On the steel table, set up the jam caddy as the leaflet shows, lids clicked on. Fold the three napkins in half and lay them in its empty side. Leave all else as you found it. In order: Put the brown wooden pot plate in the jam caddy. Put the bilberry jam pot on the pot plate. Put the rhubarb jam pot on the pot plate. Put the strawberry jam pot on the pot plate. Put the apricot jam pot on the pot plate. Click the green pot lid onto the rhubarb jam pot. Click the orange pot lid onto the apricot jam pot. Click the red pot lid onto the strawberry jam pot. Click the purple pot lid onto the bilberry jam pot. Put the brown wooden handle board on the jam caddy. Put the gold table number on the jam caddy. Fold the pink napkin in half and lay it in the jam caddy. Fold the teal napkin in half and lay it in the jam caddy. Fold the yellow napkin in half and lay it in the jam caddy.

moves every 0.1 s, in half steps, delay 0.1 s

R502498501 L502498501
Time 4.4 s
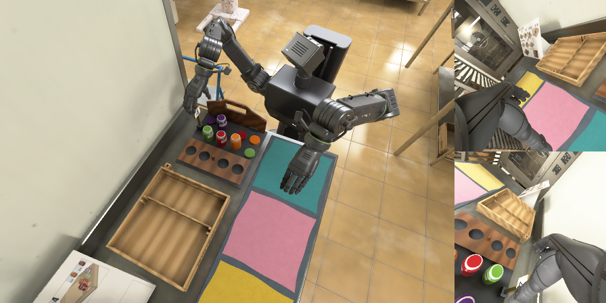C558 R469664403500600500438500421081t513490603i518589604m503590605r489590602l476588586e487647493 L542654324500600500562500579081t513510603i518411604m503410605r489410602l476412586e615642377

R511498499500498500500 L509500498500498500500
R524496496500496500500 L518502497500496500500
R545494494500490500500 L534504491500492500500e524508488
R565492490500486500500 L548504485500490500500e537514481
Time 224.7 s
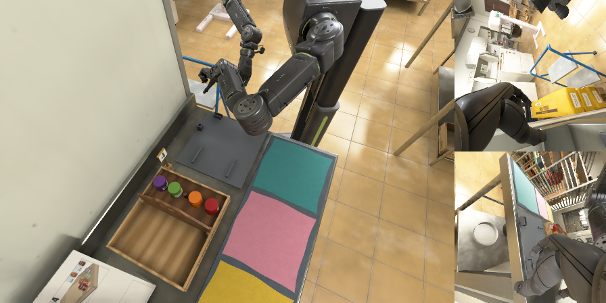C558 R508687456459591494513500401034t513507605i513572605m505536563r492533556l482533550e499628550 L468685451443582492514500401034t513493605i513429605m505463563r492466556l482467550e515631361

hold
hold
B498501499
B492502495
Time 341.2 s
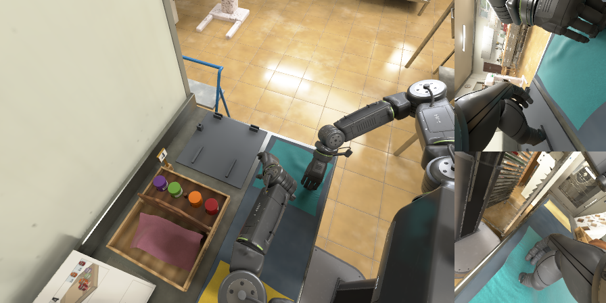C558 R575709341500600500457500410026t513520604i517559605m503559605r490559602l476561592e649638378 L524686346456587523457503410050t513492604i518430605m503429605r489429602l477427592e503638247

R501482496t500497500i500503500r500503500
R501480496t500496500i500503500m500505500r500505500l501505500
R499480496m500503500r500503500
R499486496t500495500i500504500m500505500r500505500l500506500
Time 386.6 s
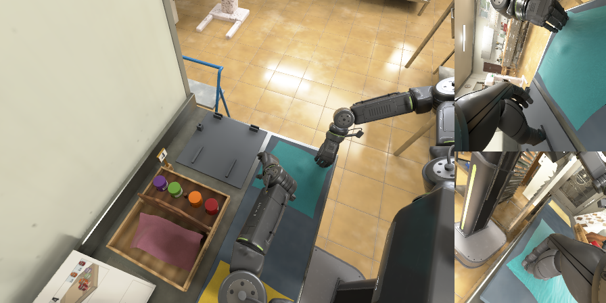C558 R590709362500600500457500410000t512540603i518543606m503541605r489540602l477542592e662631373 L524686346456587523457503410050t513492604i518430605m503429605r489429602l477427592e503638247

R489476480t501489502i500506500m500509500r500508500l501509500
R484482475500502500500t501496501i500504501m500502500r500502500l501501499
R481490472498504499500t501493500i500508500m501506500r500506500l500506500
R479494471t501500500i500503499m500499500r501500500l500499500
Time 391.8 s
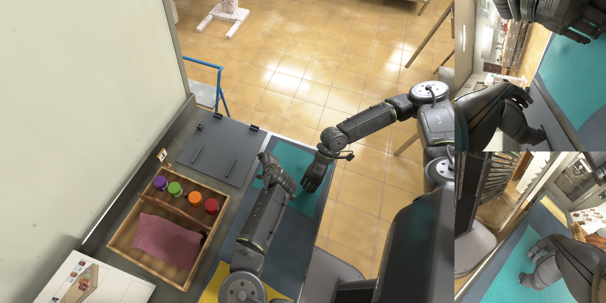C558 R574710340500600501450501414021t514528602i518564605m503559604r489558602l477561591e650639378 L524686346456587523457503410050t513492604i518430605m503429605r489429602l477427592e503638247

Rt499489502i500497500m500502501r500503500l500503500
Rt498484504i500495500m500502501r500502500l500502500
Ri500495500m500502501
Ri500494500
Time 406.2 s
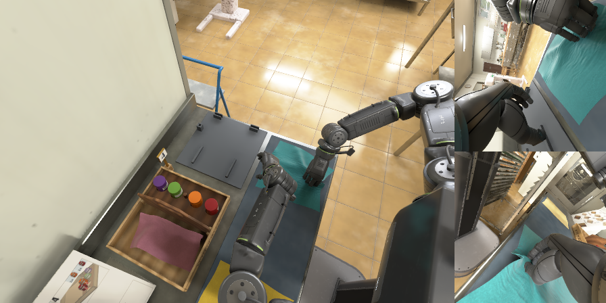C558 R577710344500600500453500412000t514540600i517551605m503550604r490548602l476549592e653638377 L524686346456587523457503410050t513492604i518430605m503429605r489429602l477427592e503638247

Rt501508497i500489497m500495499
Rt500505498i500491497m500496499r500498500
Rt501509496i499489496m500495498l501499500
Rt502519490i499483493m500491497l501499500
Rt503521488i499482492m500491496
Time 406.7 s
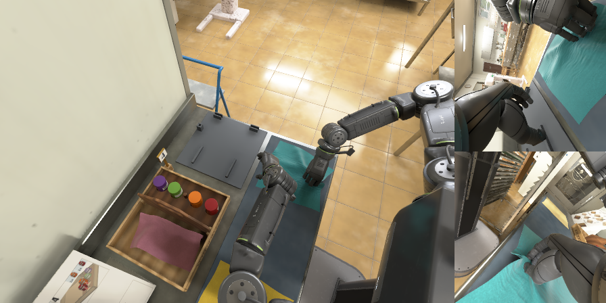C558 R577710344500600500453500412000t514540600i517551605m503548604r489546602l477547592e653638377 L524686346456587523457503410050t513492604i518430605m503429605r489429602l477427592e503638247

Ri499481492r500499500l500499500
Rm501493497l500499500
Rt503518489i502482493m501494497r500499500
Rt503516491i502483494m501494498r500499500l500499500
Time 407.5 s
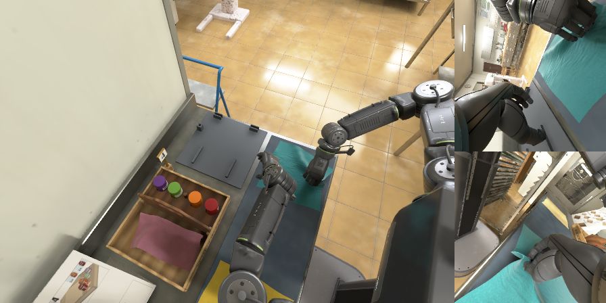C558 R577710344500600500453500412000t515540601i518550605m503545604r489544602l477545592e653638377 L524686346456587523457503410050t513492604i518430605m503429605r489429602l477427592e503638247

R502506499
R502504499t499507497
Ri499489496
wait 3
R501498498501500502500
R501494498505500506500
R501488496505498510500
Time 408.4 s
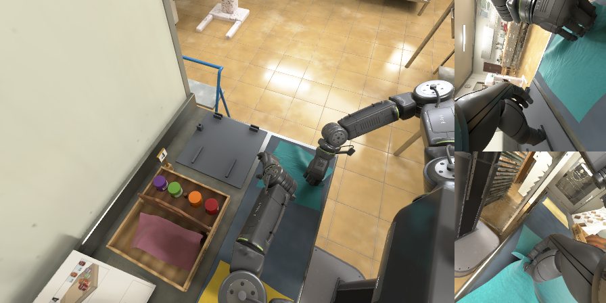C558 R577710344500600500453500412000t515540601i517550605m503545604r489543602l477545592e653638377 L524686346456587523457503410050t513492604i518430605m503429605r489429602l477427592e503638247

R502480494507498512500
R502476492508498515500
R502474492510498517500
R502474494511498518500
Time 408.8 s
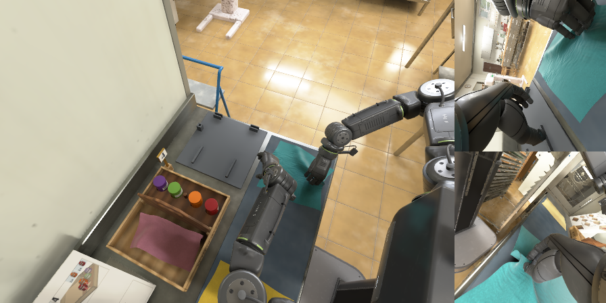C558 R577707344492600504454500411000t515539601i517550605m503546604r489543602l477545592e657635376 L524686346456587523457503410050t513492604i518430605m503429605r489429602l477427592e503638247

R502474494511498520500
R502472494510496522500
R502472494512496524500
R503474497512496524500
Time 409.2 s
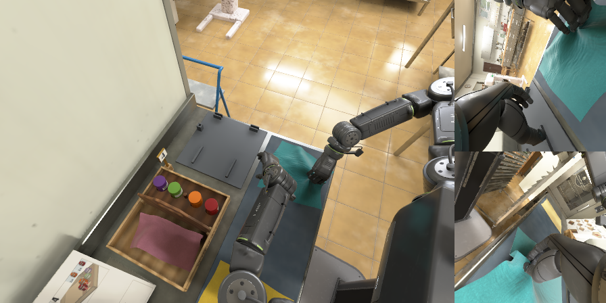C558 R576702344480597510455500411000t514539601i517550605m503546604r489543602l477545592e662632374 L524686346456587523457503410050t513492604i518430605m503429605r489429602l477427592e503638247

R501474496512496522500
R501476496511498520500
R501480496510498517500
R501486496506498514500
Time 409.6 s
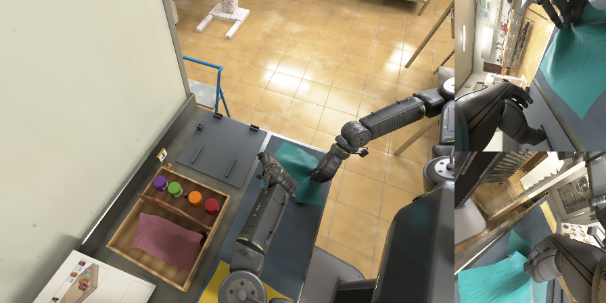C558 R576698344467593516457501410000t514539601i517550605m503546604r489543602l477545592e666628371 L524686346456587523457503410050t513492604i518430605m503429605r489429602l477427592e503638247

R501490496504498509500
R501492496
R501496496501500502500
hold
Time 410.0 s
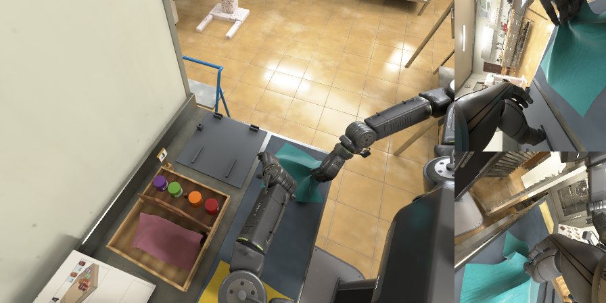C558 R576696343462591518458500409000t514539601i517550605m503546604r489543602l477545592e668627370 L524686346456587523457503410050t513492604i518430605m503429605r489429602l477427592e503638247

hold
hold
R502494501
R503490503501500498500
R504484507499500496500
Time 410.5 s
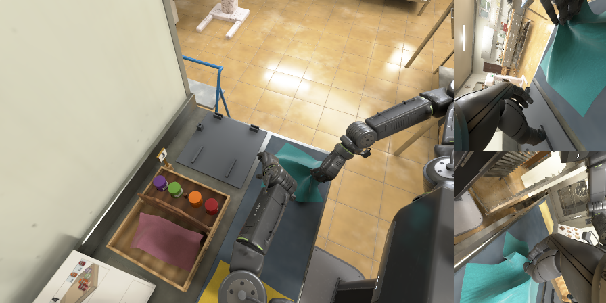C558 R576696343462591518458501409000t514539601i517550605m503546604r489543602l477545592e668627370 L524686346456587523457503410050t513492604i518430605m503429605r489429602l477427592e503638247

R505482510497500495500
R507478512498500493500
R508476515498500493500
R508474515498500493500
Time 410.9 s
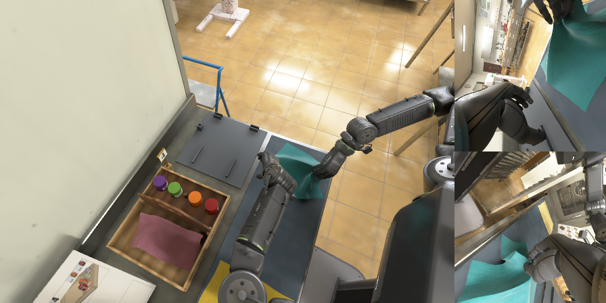C558 R577693345464592517458501409000t514539601i517550605m503546604r489543602l477545592e669626369 L524686346456587523457503410050t513492604i518430605m503429605r489429602l477427592e503638247

R508474515496500493500
R508474515496500493500
R506474514496500493500
R507476512498500493500
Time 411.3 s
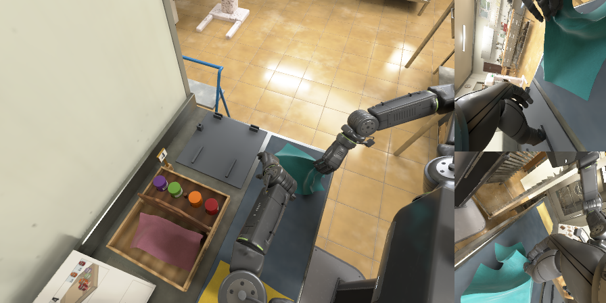C558 R578689349468594516458501409000t514539601i517550605m503546604r489543602l477545592e670625368 L524686346456587523457503410050t513492604i518430605m503429605r489429602l477427592e503638247

R505478510497500495500
R506484508
R505488506499500498500
hold
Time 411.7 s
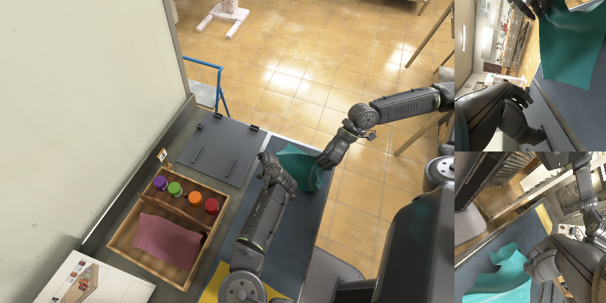C558 R580685351471595514458500409000t514539601i517550605m503546604r489543602l477545592e671624368 L524686346456587523457503410050t513492604i518430605m503429605r489429602l477427592e503638247

hold
hold
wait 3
R502504494
R502510492
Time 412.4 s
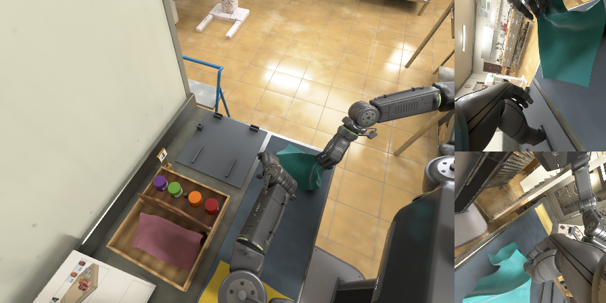C558 R580685351472595513458500409000t514539601i517550605m503546604r489543602l477545592e671624368 L524686346456587523457503410050t513492604i518430605m503429605r489429602l477427592e503638247

R503518488
R504524487
R504528485
R504532485
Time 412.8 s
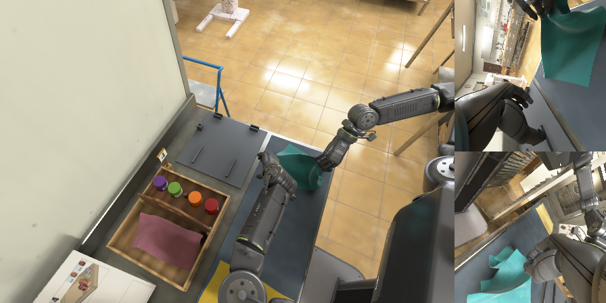C558 R580688350472595514458501409000t514539601i517550605m503546604r489543602l477545592e670625368 L524686346456587523457503410050t513492604i518430605m503429605r489429602l477427592e503638247

R504534485
R504534485
R505534483
R505534483
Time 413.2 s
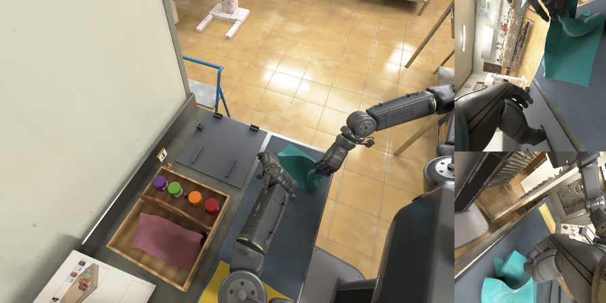C558 R581694348472595513458500409000t514539601i517550605m503546604r489543602l477545592e669626369 L524686346456587523457503410050t513492604i518430605m503429605r489429602l477427592e503638247

R504532485
R504526487
R503518488
R502512492
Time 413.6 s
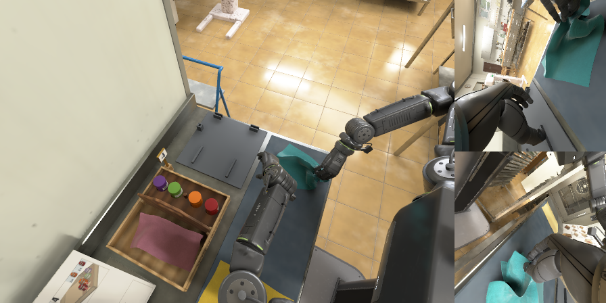C558 R581699346472595513458500409000t514539601i517550605m503546604r489543602l477545592e668627370 L524686346456587523457503410050t513492604i518430605m503429605r489429602l477427592e503638247

R502506494
hold
hold
hold
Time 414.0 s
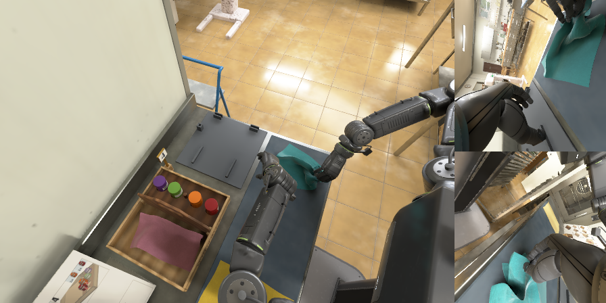C558 R582701345472595513458501409000t514539601i517550605m503546604r489543602l477545592e668627370 L524686346456587523457503410050t513492604i518430605m503429605r489429602l477427592e503638247

L508500502499498496500t500499500i500501500m500501500r500501500
L516502509496496491500t500497500i500503500m500502500r500503500l500502500
L528506518496492486500t500494500m500501500l500503500
L535510525493490481500t501484499i500508500m500503500r500504500l500505500
L544512529492488479500t500497500i500503500m500504500l500502500
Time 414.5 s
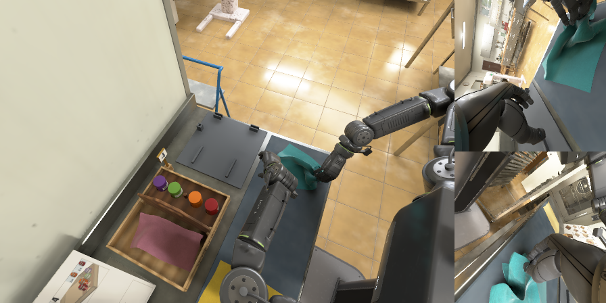C558 R582701345472595514458501409000t514539601i517550605m503546604r489543602l477545592e668627370 L527687348460590520460503408044t513488604i518432605m503431605r489432602l477430592e505639251

L547512532491486474500t500493499i500505500r500505500l500505500
L549512533491486474500t499503500i500501500m500501500r500502500l499500500
L549514533491486473500t500499500i500503500m500505500r500505500l500503500
L545520532491486474500r500503500l500503500
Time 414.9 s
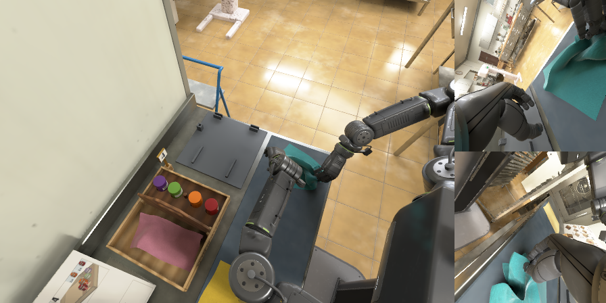C558 R582701345472595514458501409000t514539601i517550605m503546604r489543602l477545592e667627370 L535690354473595512468503405034t513482604i518437605m503434605r490436602l477433592e510642259

L544526529491486474500t500498500i500504500r500505500
L542532529491486474500t500499500i500501500l500504500
L541538524491488474500t501492499i500504500m500502500r500503500l500505500
L536536521492490477500t500500501i500501500l500500499
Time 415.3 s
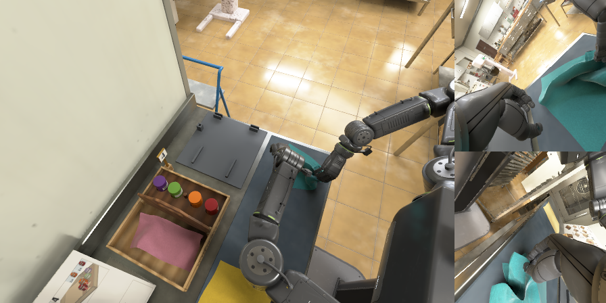C558 R582701345472595514458501409000t514539601i517550605m503546604r489543602l477545592e667627370 L543695359487599504476501403029t513481604i518440605m503439605r490441602l477438592e517647265

L529532517493492481500t500498500i500501500m500501500r500502500l500503500
L521524512496492486500t501488497i500507498m500504499l500502500
L515518506496494491500t500499500i499500500m500501500
L510508503t501488497i500506499m500503499
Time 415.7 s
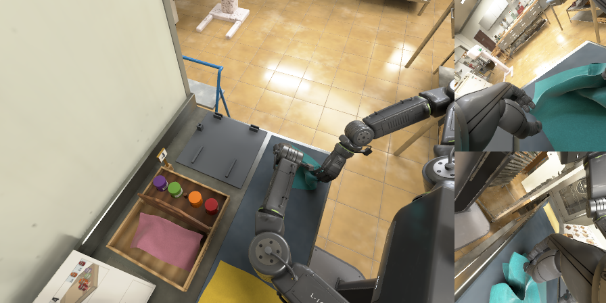C558 R582701345472595514458501409000t514539601i517550605m503546604r489543602l477545592e667627370 L548700362498600500481499402017t513473603i518445604m503442604r490443602l477441592e521650269

Lt499506502i500498501m500500501
L502500499501500498500t500495499i500503500m500502500
Lt499508502i500497501m500501501
hold
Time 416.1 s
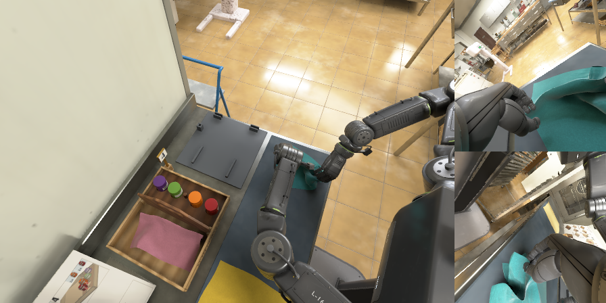C558 R582701345472595514458501409000t514539601i517550605m503546604r489543602l477545592e667627370 L549701363500600499482499402015t513472603i518446605m504443605r490443602l477441592e522651269

hold
L501500498
L502502499
L502506501
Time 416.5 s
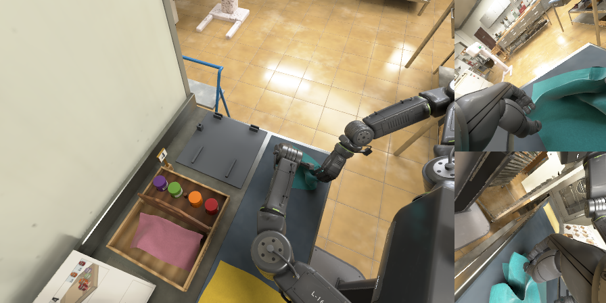C558 R582701345472595514458501409000t514539601i517550605m503546604r489543602l477545592e667627370 L549702363500600499482499402022t513478605i518443605m504444605r490443602l477441592e522651269

L503510503
L503512505
L505512506
L504512507
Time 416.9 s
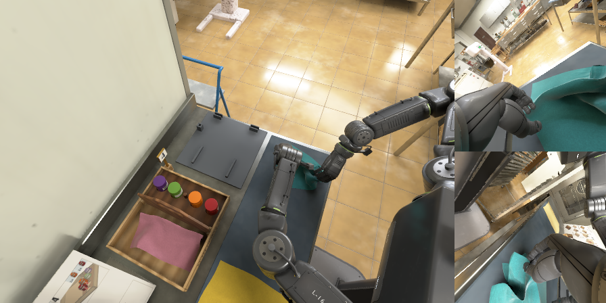C558 R582701345472595514458501409000t514539601i517550605m503546604r489543602l477545592e667627370 L549703364500600499482499402022t513478605i518443605m504444605r490443602l477441592e524652270

L504512507
L504512509
L504510509
L503510511
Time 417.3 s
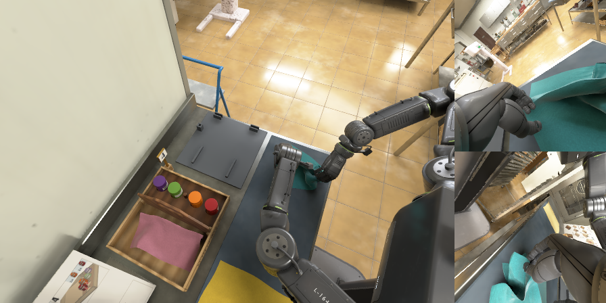C558 R582701345472595514458501409000t514539601i517550605m503546604r489543602l477545592e667627370 L550706366500600499482499402022t513478605i518443605m504444605r490443602l477441592e526653272

L504510509
L504512509
L502512507
L503512505
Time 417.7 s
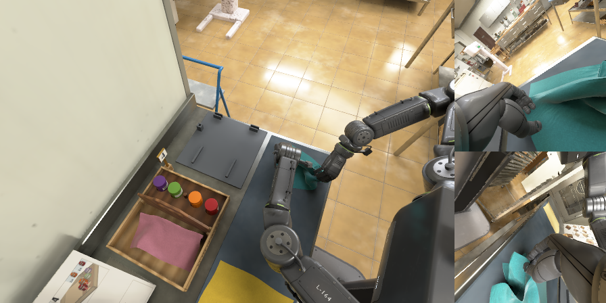C558 R582701345472595514458501409000t514539601i517550605m503546604r489543602l477545592e667627370 L550708368500600499482499402022t513478605i518443605m504444605r490443602l477441592e529654274

L503510503
L502508501
hold
Lm500499500
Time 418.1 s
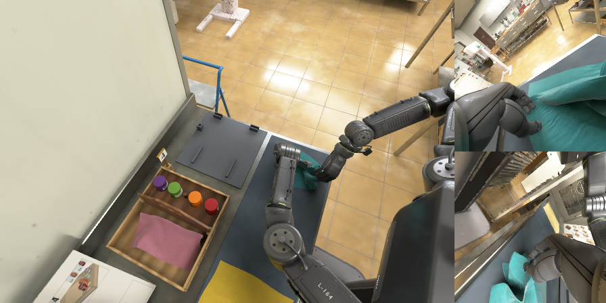C558 R582701345472595514458501409000t514539601i517550605m503546604r489543602l477545592e667627370 L551709369500600499482499402022t513478605i518444605m504444605r490443602l477441592e530655274

L499504498
Le503494505
hold
hold
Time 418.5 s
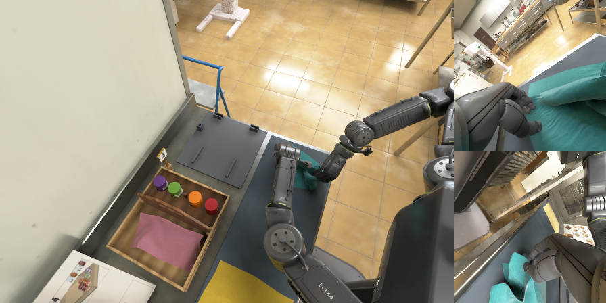C558 R582701345472595514458501409000t514539601i517550605m503546604r489543602l477545592e667627370 L551710369500600500482500402022t513479605i518444605m504444605r490443602l477441592e530654274

Lt500499500m499499501
hold
Lt500493499i500502500m500501500r500504500l500504500
Lt502480494i500509498m500504499r500506500l500506500
Lt503469487i499515495m500508497
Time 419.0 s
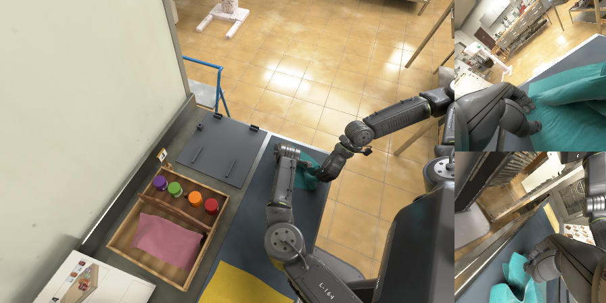C558 R582701345472595514458501409000t514539601i517550605m503546604r489543602l477545592e667627370 L551710369500600500482500402014t513472604i518446605m503445605r490446602l477444592e530654275

Lt503476489r500504500l500504500
L501502496t499515504i500493502m500498501r500497500l500497500
Lm500494503
Lt499515506m500496503r500498500l500498500
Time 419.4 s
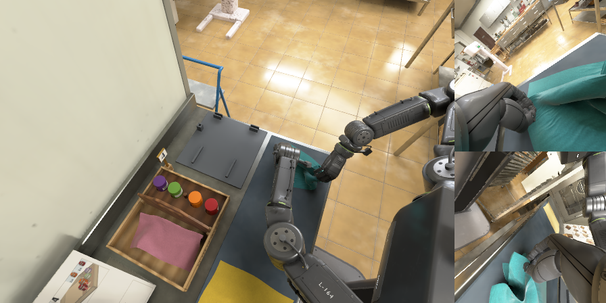C558 R582701345472595514458501409000t514539601i517550605m503546604r489543602l477545592e667627370 L550710369500600499482499402006t513469602i517451604m503449604r490447602l477445592e530654275

Li501493503
Lt499503501
Lt499504501i501495502
Lt500497499i500499500m500500501r500504500l500504500
Lt501486496i500505498m500503499r500506500l500506500
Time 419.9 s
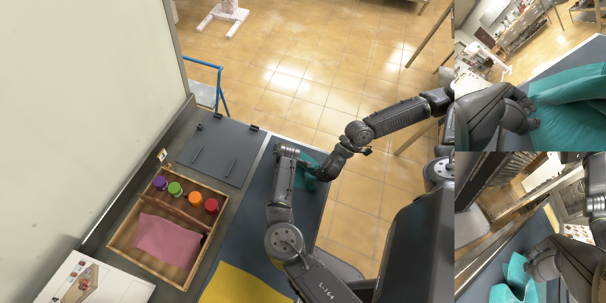C558 R582701345472595514458501409000t514539601i517550605m503546604r489543602l477545592e667627370 L550710369500600499482499402012t513473604i518449605m503448605r490447602l477445592e530654275

Lt502478491i500510496m500505498
Lt502479491i499511496m500505498
Lt499510503i500496502m500499501r500497500l500497500
Li500495502m500497502
